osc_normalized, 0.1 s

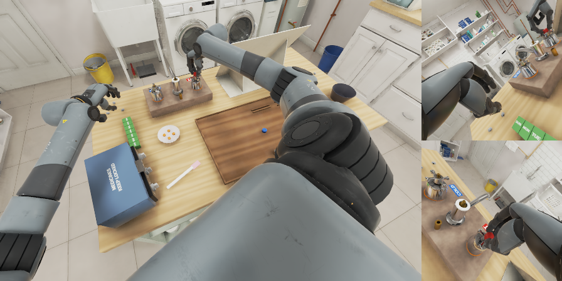R 699 -455 135, 2 2 -100, 100 6 2, 12, tips 16 32 123, 25 61 125, 6 60 124, -14 42 56. L 745 -79 148, 33 -33 -89, -62 63 -47, 32, tips 17 -23 124, 26 -71 125, 6 -71 124, -15 -71 121. Base. Head -40 57. Camera 104 -46 634, 42 -36 -83, -65 -76 0

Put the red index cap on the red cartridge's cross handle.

[0.000, 0.000, 0.000, 0.000, 0.000, 0.000, 0.69, 0.000, -0.009, 0.000, 0.000, 0.008, 0.001, 0.000, 0.000, 0.000, 0.000, 0.000, 0.000, 0.000, 0.000, 0.000, 0.000, 0.000, 0.000, 0.34, 0.000, 0.000, 0.000, 0.000, 0.000, 0.000, 0.000, 0.000, 0.000, 0.000, 0.000, 0.000, 0.000, 0.000, 0.000, 0.000, 0.000]
